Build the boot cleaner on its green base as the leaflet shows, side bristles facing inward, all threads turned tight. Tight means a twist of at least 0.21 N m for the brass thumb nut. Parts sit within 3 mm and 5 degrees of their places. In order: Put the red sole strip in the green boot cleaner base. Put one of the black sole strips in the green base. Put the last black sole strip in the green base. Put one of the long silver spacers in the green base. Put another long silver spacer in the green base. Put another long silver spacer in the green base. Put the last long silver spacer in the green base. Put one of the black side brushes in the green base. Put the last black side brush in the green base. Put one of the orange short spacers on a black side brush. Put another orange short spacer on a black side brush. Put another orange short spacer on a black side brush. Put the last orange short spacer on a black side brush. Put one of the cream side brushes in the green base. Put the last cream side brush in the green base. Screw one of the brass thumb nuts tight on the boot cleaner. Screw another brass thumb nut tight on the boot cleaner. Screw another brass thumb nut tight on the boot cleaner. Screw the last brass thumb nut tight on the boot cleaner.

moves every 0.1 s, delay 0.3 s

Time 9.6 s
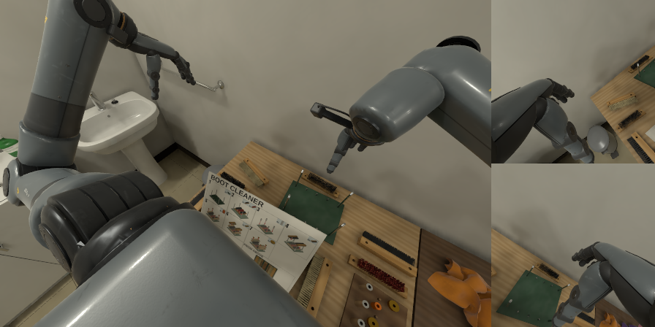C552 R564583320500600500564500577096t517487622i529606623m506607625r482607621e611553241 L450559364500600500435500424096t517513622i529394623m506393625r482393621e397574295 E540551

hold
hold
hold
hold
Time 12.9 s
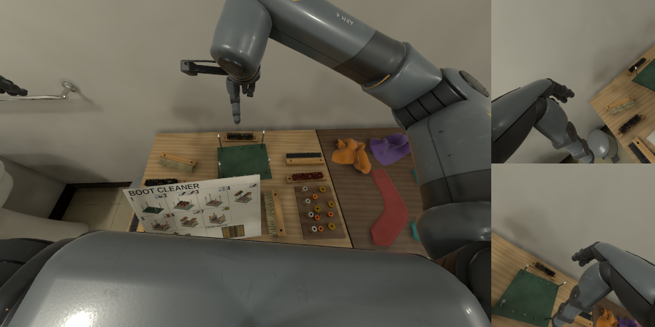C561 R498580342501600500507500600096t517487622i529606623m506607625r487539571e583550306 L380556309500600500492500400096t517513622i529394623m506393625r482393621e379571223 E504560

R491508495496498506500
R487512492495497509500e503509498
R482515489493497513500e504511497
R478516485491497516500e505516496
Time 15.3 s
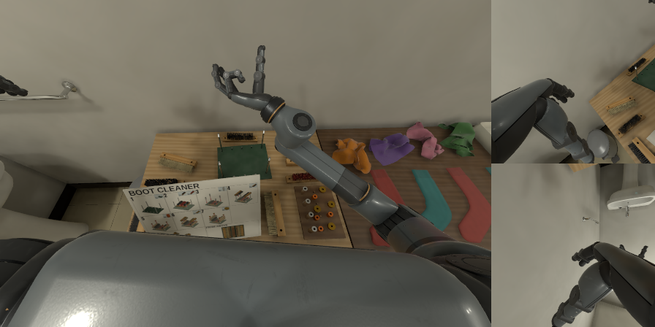C561 R503562357485445582406534506096t517487622i529606623m506607625r487540567e594606262 L380556309500600500492500400096t517513622i529394623m506393625r482393621e379571223 E504560

R565599472452533545500e497506458
R555588463458532540500e497504463
R545573460464530534500e498502469
R537558462470527529500e499500476
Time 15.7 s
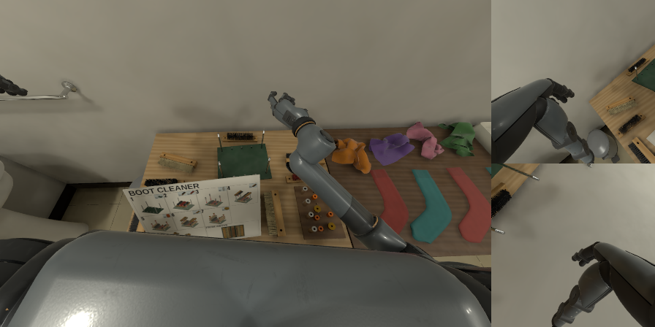C561 R542606363535538586414478545096t517487622i529606623m506607625r487540567e595612242 L380556309500600500492500400096t517513622i529394623m506393625r482393621e379571223 E504560

R532544467475524524500e499498481
R527533473480521520500e500498486
R522524479485518517500e500498490
R518517484489514513500e501499492
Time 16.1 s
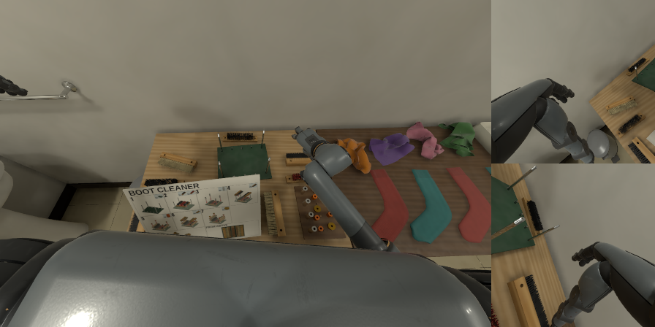C561 R562640346527590534456480587096t517487622i529606623m506607625r487540567e594613228 L380556309500600500492500400096t517513622i529394623m506393625r482393621e379571223 E504560

R514512488492511510500e501499494
R510508491494508507500
R506505494496505504500
hold
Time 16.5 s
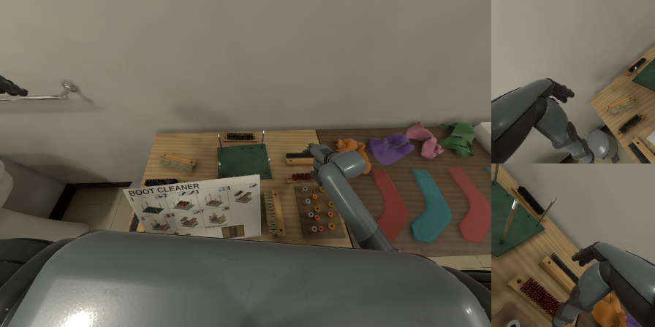C561 R571652335507600507484495599096t517487622i529606623m506607625r487540567e594612222 L380556309500600500492500400096t517513622i529394623m506393625r482393621e379571223 E504560

hold
hold
R500497500500500500500t500504501i500497501m500496500
R500495500t500509502i499491501m500491500
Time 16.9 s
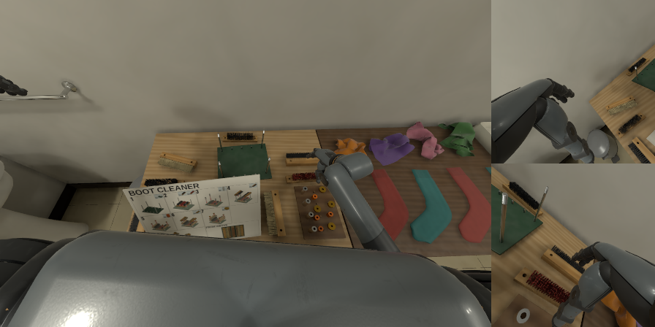C561 R574654332500600500493500600096t517487622i529606623m506607625r487540567e594612221 L380556309500600500492500400096t517513622i529394623m506393625r482393621e379571223 E504560

R500498501t500511501i499489501m500488500
R500504502500499500500t500511501i499488500m500488500
R500514502t500511500i499490500m500489500
R500521501t500509501i500496501m500496500r500500499
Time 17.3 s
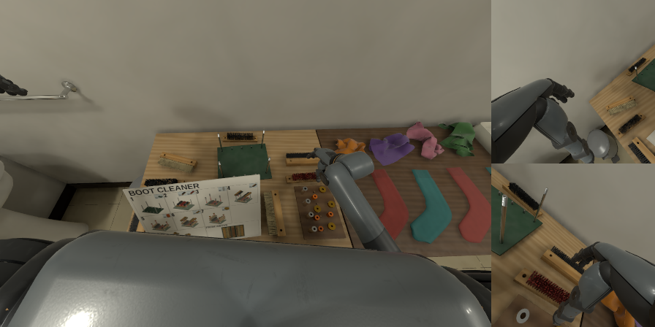C561 R574653332500600500493500600091t517493623i528599625m506601625r487540567e595611221 L380556309500600500492500400096t517513622i529394623m506393625r482393621e379571223 E504560

R500523500501500500500t500501500i500499500m500499500
R500521500t500502500i500499500m500499500
R500518500t500515499i499492499m500492499r500500498
R500514500t500500499i500500499m500498500r500500501
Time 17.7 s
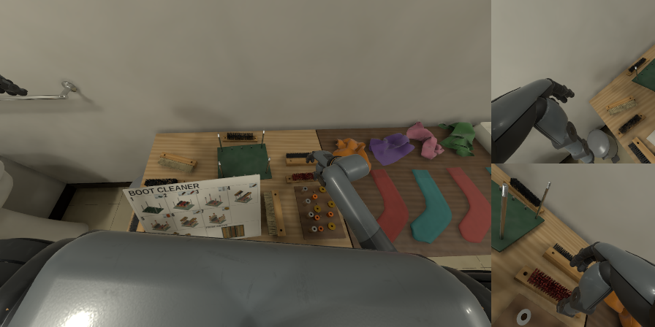C561 R574660333500600500492500600068t517505624i527589625m506590625r487540567e594612222 L380556309500600500492500400096t517513622i529394623m506393625r482393621e379571223 E504560

R500509500t500504500i500498500m500496500r500500501
R500506500t500493500i500503500m500502500
R500503500m500501500
R500501500i500501500
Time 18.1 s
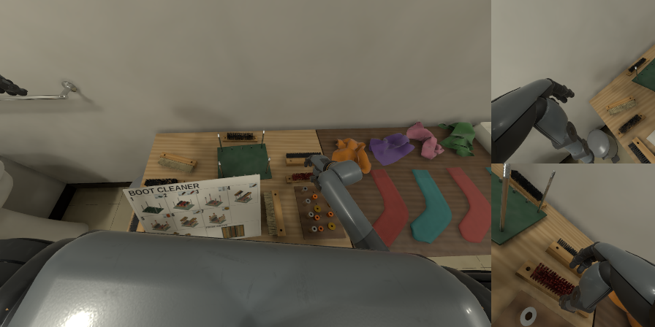C561 R574667333500600501492499600058t517511624i527586624m506586624r487540566e592613221 L380556309500600500492500400096t517513622i529394623m506393625r482393621e379571223 E504560

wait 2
Rt500502500i500497500m500497500
Rt500505500i500495500m500495500
R500504500
R499509500500499500500t500504500i500495500m500495500
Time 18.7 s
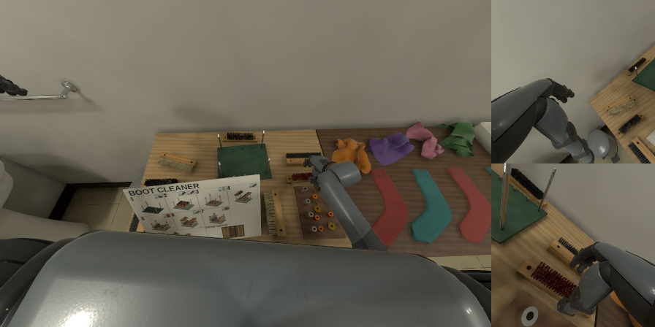C561 R574668333500600501492499600064t517506624i527587625m506587624r487540567e591613221 L380556309500600500492500400096t517513622i529394623m506393625r482393621e379571223 E504560

R499512500t500504500i500495500m500495500
R499512500t500504500i500495500m500495500
R499511500t500504500i500495500m500495500
R499508500500500499500t500504500i500495500m500495500
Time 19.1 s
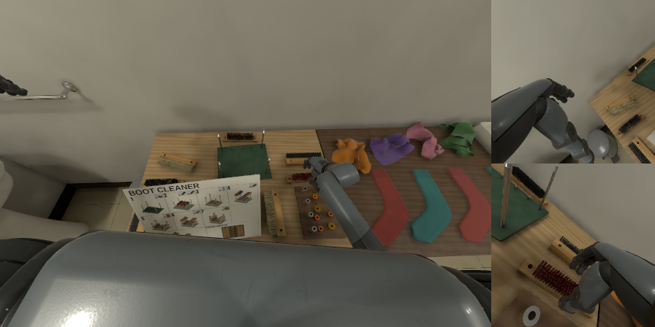C561 R574670333500600501491499600054t517511624i527582625m506581624r487540567e591614222 L380556309500600500492500400096t517513622i529394623m506393625r482393621e379571223 E504560

Rt500504500i500495500m500495500
Rt500504500i500495500m500495500
R501500500t500504500i500495500m500495500
Rt500504500i500495500m500495500
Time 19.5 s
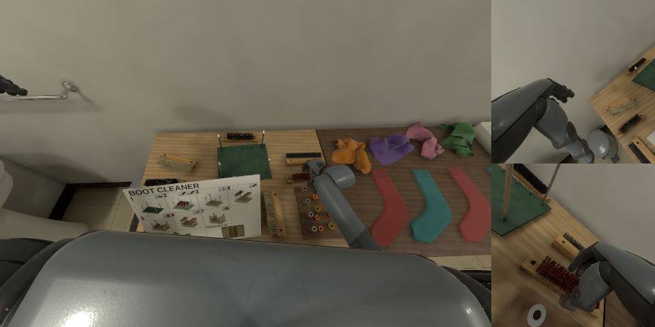C561 R574675333501600501491499600043t517516624i526575625m506575624r487540567e590614222 L380556309500600500492500400096t517513622i529394623m506393625r482393621e379571223 E504560

Rt500504500i500495500m500495500
R500500500t500505500i500495500m500495500
Rt500505500i500495500m500495500
Rt499500500i500495500m500498500
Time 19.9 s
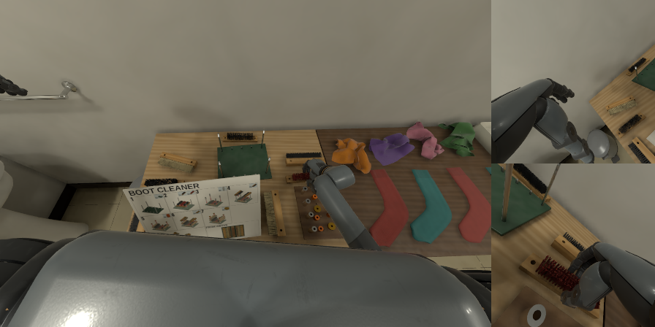C561 R574675333501600501491499600032t517520624i526569625m506569624r487540567e590614222 L380556309500600500492500400096t517513622i529394623m506393625r482393621e379571223 E504560

Rt500508498i500497499m500497499
Rt502522494i499491497m500491496r500500497
Rt504536487i499485494m500485493
R500499500500499500500t504537486i499483494m500483492r500500497
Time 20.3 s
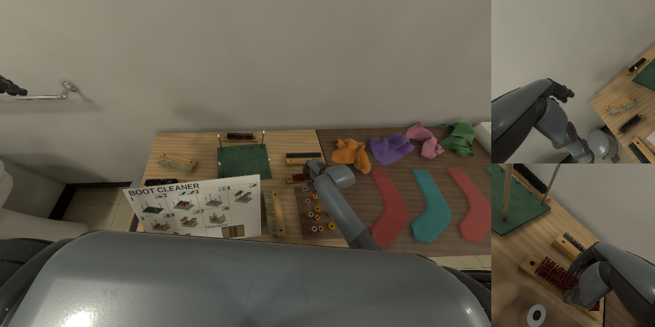C561 R574675333501600501491499600027t517521624i525565625m506566625r487540567e590614222 L380556309500600500492500400096t517513622i529394623m506393625r482393621e379571223 E504560

R500493500500498500500t504537485i498481493m500482492r500500497
R500484500500497500500r500500497
R500470501500495500500t505536486r500500497
R498459501500492500500r500500497
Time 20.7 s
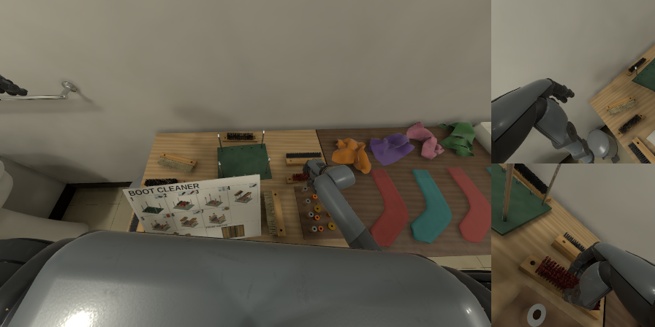C561 R574674333501600500490500600024t517525623i525565624m506565624r487540564e590614222 L380556309500600500492500400096t517513622i529394623m506393625r482393621e379571223 E504560

R494452502500489500500
R489449503499487500500r500501497
R482451506499484500500
R476456508500482501500
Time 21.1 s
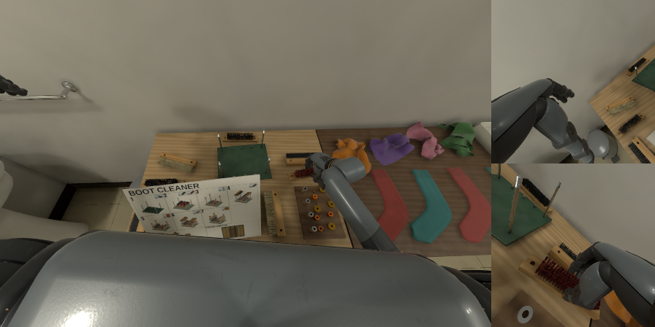C561 R573661333501600501481499598023t516525623i525565624m506565624r487541560e596611222 L380556309500600500492500400096t517513622i529394623m506393625r482393621e379571223 E504560

R471464509500482501500r500501499
R467471510500482500500
R463478511499482500500
R461483512499482500500
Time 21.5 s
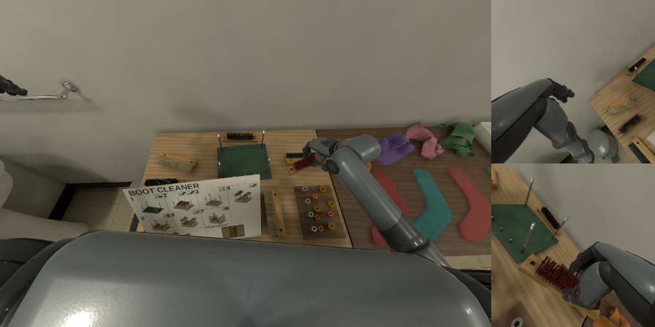C561 R565641336501600501458500591023t516525623i525565624m506565624r487542557e605605230 L380556309500600500492500400096t517513622i529394623m506393625r482393621e379571223 E504560

R459489512500482500500
R457492513500482501500
R457493513500482501500
R456494513500481500500
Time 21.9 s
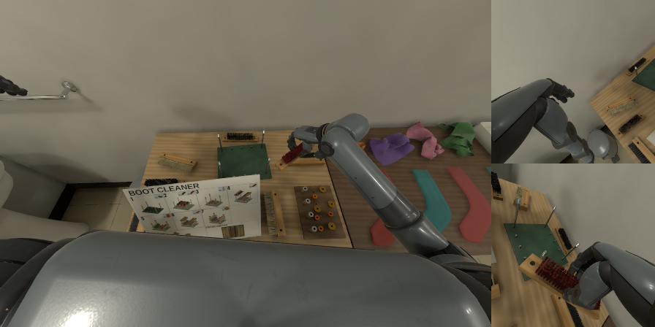C561 R549633340501600500435501576023t516525623i525565624m506565624r487542557e606603245 L380556309500600500492500400096t517513622i529394623m506393625r482393621e379571223 E504560

R456496512500481500500
R457497512500482501500
R459501512500482501500
R461505511501482500500
